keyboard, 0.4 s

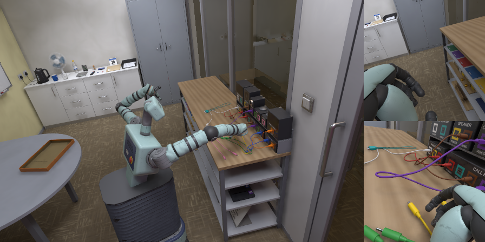R 242 970 1425, -46 81 35, 55 -5 84, 42, tips 13 2 99, 13 77 100, 5 37 63. L -285 771 1788, 49 85 19, 36 0 -93, 15, tips 14 -20 91, 14 -59 92, 6 -36 62. Base. Camera 1013, -7 49 87, 99 13 0

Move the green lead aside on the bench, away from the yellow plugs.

R> d2 f3 w9 i2 q1 l1 z2 thumb 0 -1 1 index 0 1 0
